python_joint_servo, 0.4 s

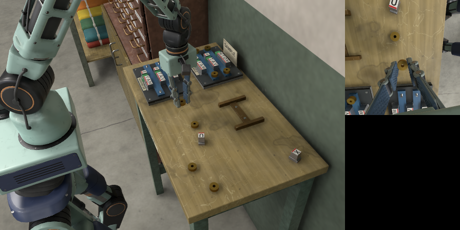R joints 21 31 38 121 -31 37 -63, 427 73 935, -1 0 -100, -98 -19 0, 24. Torso joints 408. Base. Camera 182 -706 1622, 19 71 -68, 94 -34 -9
arm.servo_j([0.374, 0.547, 0.655, 2.119, -0.544, 0.651, -1.104])
arm.gripper.move(0.024)
torso.move(0.408)
base.move(0.000, 0.000, 0.000)

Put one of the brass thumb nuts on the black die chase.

arm.servo_j([0.292, 0.637, 0.788, 2.040, -0.660, 0.744, -1.437])
arm.gripper.move(0.015)
